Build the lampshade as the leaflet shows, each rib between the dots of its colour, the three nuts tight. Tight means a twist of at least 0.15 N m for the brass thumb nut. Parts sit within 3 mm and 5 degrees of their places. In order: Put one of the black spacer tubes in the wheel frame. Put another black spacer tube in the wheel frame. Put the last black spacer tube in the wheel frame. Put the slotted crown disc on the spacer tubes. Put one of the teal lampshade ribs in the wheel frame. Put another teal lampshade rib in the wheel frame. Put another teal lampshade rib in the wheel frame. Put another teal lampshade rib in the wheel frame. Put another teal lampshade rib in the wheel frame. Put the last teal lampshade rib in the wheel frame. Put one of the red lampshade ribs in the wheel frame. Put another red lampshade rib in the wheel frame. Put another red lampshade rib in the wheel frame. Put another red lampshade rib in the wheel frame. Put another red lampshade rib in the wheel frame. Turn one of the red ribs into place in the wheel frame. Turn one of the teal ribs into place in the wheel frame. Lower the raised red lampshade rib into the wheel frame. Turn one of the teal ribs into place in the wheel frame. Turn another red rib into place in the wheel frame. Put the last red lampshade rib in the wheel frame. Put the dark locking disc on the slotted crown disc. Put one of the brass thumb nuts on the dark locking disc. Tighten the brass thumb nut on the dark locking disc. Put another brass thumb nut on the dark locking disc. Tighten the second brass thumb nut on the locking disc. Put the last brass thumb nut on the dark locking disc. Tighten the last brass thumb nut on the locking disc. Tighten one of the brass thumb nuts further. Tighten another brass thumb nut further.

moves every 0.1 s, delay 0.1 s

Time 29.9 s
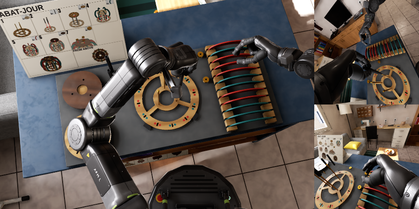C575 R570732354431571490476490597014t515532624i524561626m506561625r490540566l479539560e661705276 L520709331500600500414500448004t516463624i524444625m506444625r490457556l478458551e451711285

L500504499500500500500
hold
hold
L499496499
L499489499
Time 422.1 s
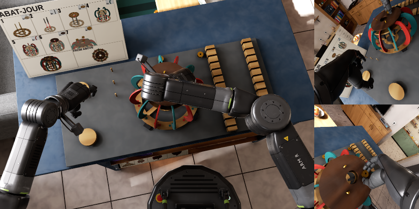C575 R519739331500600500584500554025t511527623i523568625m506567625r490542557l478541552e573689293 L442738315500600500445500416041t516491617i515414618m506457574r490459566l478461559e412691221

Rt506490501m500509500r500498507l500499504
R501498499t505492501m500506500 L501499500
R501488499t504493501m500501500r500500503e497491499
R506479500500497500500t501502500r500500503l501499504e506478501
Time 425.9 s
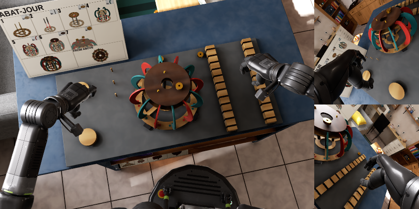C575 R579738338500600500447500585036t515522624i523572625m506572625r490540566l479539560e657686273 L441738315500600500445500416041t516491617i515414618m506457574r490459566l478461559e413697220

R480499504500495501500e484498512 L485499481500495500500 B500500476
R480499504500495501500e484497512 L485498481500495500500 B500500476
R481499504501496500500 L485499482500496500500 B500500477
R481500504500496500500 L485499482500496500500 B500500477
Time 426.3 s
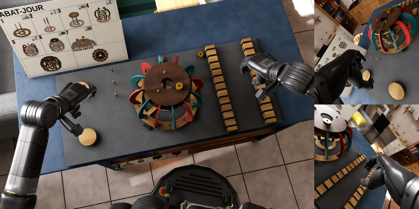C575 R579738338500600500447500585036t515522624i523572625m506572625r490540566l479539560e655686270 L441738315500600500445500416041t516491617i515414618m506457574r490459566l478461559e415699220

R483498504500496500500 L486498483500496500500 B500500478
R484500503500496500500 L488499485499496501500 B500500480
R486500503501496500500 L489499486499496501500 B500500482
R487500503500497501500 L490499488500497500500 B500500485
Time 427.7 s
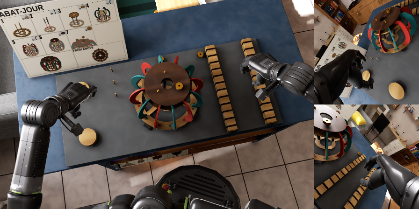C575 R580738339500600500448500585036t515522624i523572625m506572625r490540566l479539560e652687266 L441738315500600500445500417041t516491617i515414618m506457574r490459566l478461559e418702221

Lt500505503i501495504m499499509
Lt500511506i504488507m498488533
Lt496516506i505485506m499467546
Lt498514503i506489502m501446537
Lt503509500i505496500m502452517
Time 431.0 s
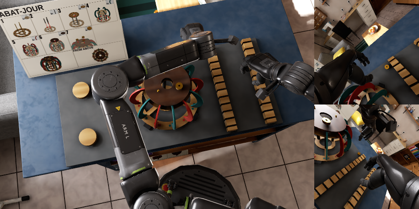C575 R580738339500600500448500585036t515522624i523572625m506572625r490540566l479539560e652686266 L537751376500600499514500401036t515479624i524428625m506428626r490459566l478461560e472689313

L518547511501496500500e533525506
L510546505e524524503
L504537501501499500500e514520500
L500524500
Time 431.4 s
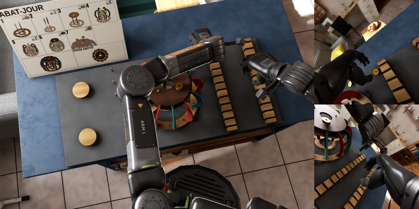C575 R580738339500600500448500585036t515522624i523572625m506572625r490540566l479539560e652687266 L546773381500600499519500402036t515479624i524428625m506428626r490459566l478461560e487701315

L499510499
hold
hold
hold
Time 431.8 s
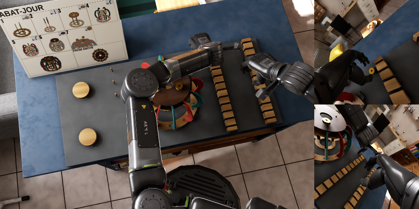C575 R580738339500600500448500585036t515522624i523572625m506572625r490540566l479539560e652687266 L546777381500600500520500402036t515479624i524428625m506428626r490459566l478461560e488702315

L500499499
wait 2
L500506499
L501514498
L501518498
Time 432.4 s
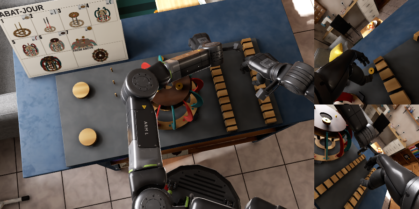C575 R580738339500600500448500585036t515522624i523572625m506572625r490540566l479539560e652687266 L546780381500600500520500402036t515479624i524428625m506428626r490459566l478461560e488704315

L501515499t500498500i500502500m500504499
L500508499t500496500i500504500m500506499
Lm500505500
Lt500496500i500504500m500504500
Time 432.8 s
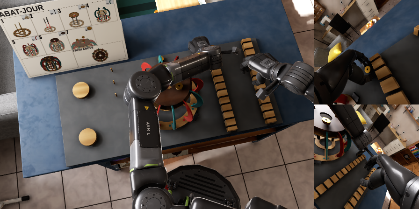C575 R580738339500600500448500585036t515522624i523572625m506572625r490540566l479539560e652687266 L546785381500600500520500402029t515476624i524431625m506433625r490459566l478461560e489707315

Li500504500m500504500
Lt500497500i500504500m500505500
Lt500497500i500504500m500504500
Lt500497500i500504500m500505500
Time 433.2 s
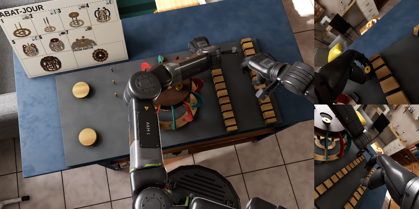C575 R580738339500600500448500585036t515522624i523572625m506572625r490540566l479539560e652687266 L546785381500600500520500402022t516473624i524435625m506437625r490459566l478461560e489707315

Lt499501500i500504500m500499500
Li500504500m500499500
Li500504500
L500497499t500499500i500499500m500501500
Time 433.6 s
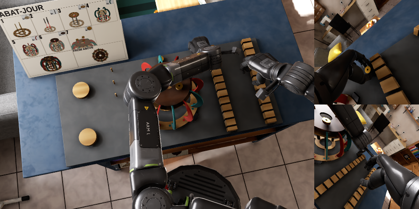C575 R580738339500600500448500585036t515522624i523572625m506572625r490540566l479539560e652687266 L546785381500600500520500402021t515474624i524440625m506437626r490459566l478461560e489707315

L500485499t501494499i499501499m500503499r500500499l501500499
L499471498500499500500r500500497l501500497e493484502
L495458493500495500500m500503499e488476502
L490452486500491500500i500501500m500504499r500500497l500500497e484474501
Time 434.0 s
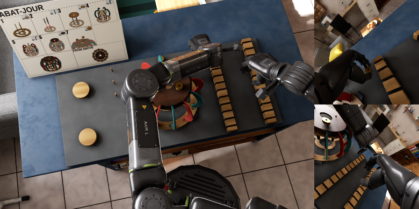C575 R580738339500600500448500585036t515522624i523572625m506572625r490540566l479539560e652687266 L545775380500600500523500403018t516472624i523440625m506438626r490460564l479461557e486701315

L485452480500486500500t500495499i500502500m500504498r500500497e482476499
L480454475500482500500t499494499m500505498l500499498e482478498
L479456473499481500500t499492498i500503499r500500497l501499498e483479497
L478456473499480500500t500491498l501499498e484480496
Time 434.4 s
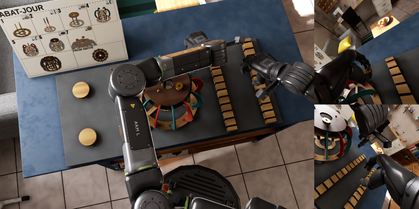C575 R580738339500600500448500585036t515522624i523572625m506572625r490540566l479539560e652687266 L537756371500600501544500410016t515471624i523442625m506438625r491460561l479460555e478691314

L479455473499480500500t500490497m499506497r499500497l500499498e487480496
L479456472499480501500m499507497l500499498
L478457471499479501500t500490498i500502500m500509497r500499498
Re500501500 L476460469499477501500t499492498r500499498l500499498e489473493
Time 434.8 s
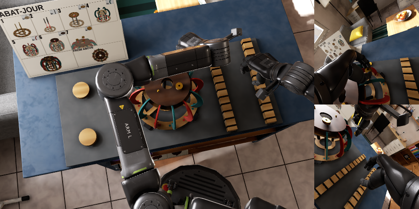C575 R580738339500600500448500585036t515522624i523572625m506572625r490540566l479539560e652687266 L529740361500600501565500424014t516469623i523443624m506437626r490459558l479459552e473685313

L473469465499475500500e489465491
L469476461499471500500e487464488
L467486458499469501500i499501499m499509496r500498499e487468487
L466494457499468501500e486474486
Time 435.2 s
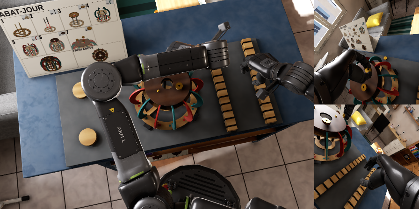C575 R580738339500600500448500585036t515522624i523572625m506572625r490540566l479539560e652687266 L516728345501600500591500458014t516470624i523445624m507438626r490458556l478458551e466670307

L465497456499468501500e484475484
L467499458499469501500e483477483
L477503470499478500500e490482487
L488509483499487500500e497490494
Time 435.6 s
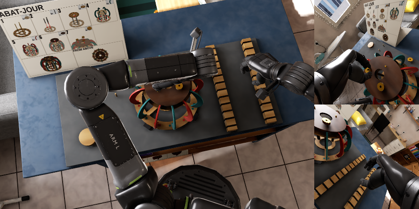C575 R580738339500600500448500585036t515522624i523572625m506572625r490540566l479539560e652687266 L503728329500600501600500497014t516470624i523444624m506438626r490457556l478458551e459660301

L496507493e500495498
hold
hold
hold
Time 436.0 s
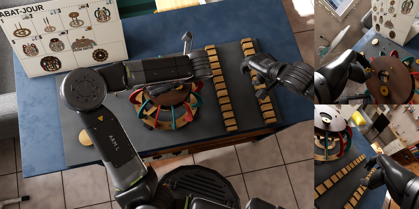C575 R580738339500600500448500585036t515522624i523572625m506572625r490540566l479539560e652687266 L502730328500600500600500502014t516470624i523444624m506438626r490457556l478458551e459659300

hold
hold
Lt498491498i500501500
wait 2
L500500497503505501500
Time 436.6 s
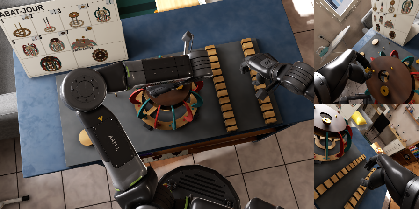C575 R580738339500600500448500585036t515522624i523572625m506572625r490540566l479539560e652687266 L502730328500600500600500502014t515470624i523445624m506438626r490457556l478458551e459659300

L500500496506510503500
L499500495508513503500
L499499495508514503500
L499500495508514503500
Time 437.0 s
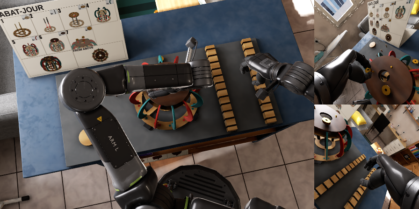C575 R580738339500600500448500585036t515522624i523572625m506572625r490540566l479539560e652687266 L501731327498600508599503488014t515470624i523445624m506438626r490457556l478458551e457659299

L500500495508513503500
L500500496508513503500
L499500496508513503500
L499500495508513503500
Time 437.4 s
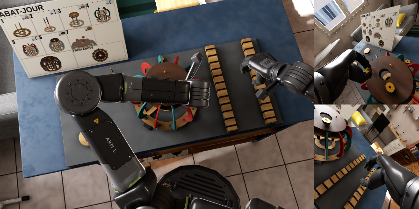C575 R580738339500600500448500585036t515522624i523572625m506572625r490540566l479539560e652687266 L501731326496598520595510469014t515470624i523445624m506438626r490457556l478458551e455659298

L499500495508513503500e494498496
L499500495508513503500e494499496
L499500496508512502500e494501496
L499500497505508501500
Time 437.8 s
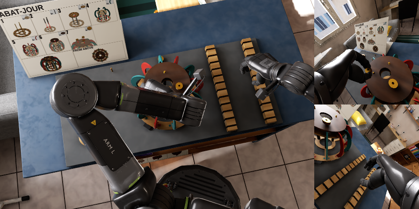C575 R580738339500600500448500585036t515522624i523572625m506572625r490540566l479539560e652687266 L500732325497595532587518453014t515470624i523445624m506438626r490457556l478458551e453659296

L500499498502503501500
hold
hold
Lt498491497i501500500
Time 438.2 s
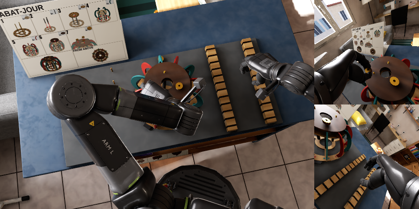C575 R580738339500600500448500585036t515522624i523572625m506572625r490540566l479539560e652687266 L500732325498594535584521450014t515470624i523445624m506438626r490457556l478458551e453659296

hold
hold
L503500501
L505501503
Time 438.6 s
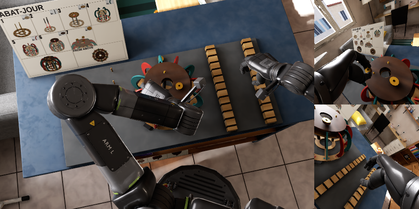C575 R580738339500600500448500585036t515522624i523572625m506572625r490540566l479539560e652687266 L500732325498594535584521450014t514470624i524445624m506438626r490457556l478458551e453659296

L507501505
L507500504
L504500501
L501501499
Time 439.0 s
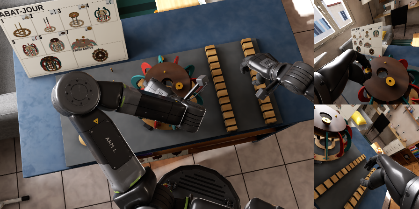C575 R580738339500600500448500585036t515522624i523572625m506572625r490540566l479539560e652687266 L502733327498594535584521450014t514470624i524445624m506438626r490457556l478458551e456659298

L500501498
L501501499e497507502
L501501499e496509502
L500502499t500492498i499501500e496510502
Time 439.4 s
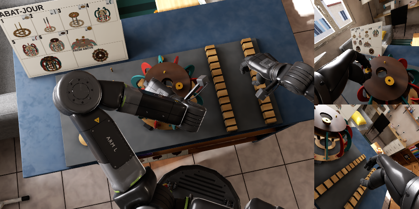C575 R580738339500600500448500585036t515522624i523572625m506572625r490540566l479539560e652687266 L502734327498594535584520450014t514470624i524445624m506438626r490457556l478458551e455662299

L500502499
L501502498
L501501498
L501501499
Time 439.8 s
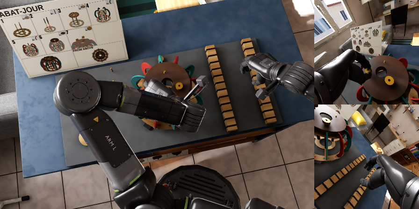C575 R580738339500600500448500585036t515522624i523572625m506572625r490540566l479539560e652687266 L502735327498594535584521450014t514470624i523445624m506438626r490457556l478458551e455663300

hold
hold
hold
L501500498
L501501498t500495499i500499500m500506498
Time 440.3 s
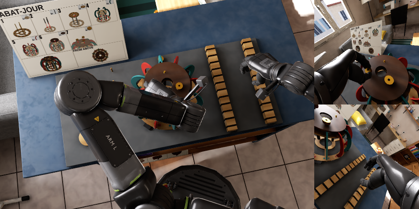C575 R580738339500600500448500585036t515522624i523572625m506572625r490540566l479539560e652687266 L502736327498594535584521450014t514470624i523445624m506438626r490457556l478458551e455664300

Lt500498500i500499500m500502499
Lt500501500m500499500
Lt500501500i500499500m500499500
Lt500502500i500498500m500498500
